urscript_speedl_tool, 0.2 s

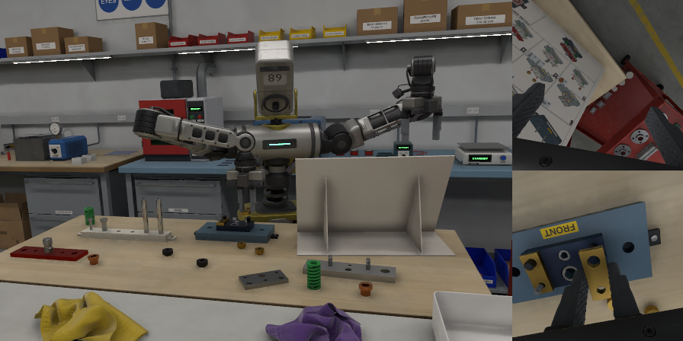R -41 374 1329, 0 100 0, 97 0 -24, 23. L 488 173 1321, 0 100 0, 91 0 41, 110. Base. Camera 467, -1 19 98, 100 4 0

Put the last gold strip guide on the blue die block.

speedl(in_tool([-0.001, 0.000, 0.008, 0.00, 0.00, 0.00]), a=5) # right
rq_move(255) # right
speedl(in_tool([0.000, 0.000, 0.000, 0.00, 0.00, 0.00]), a=5) # left
rq_move(0) # left
set_base([0.000, 0.000, 0.00])
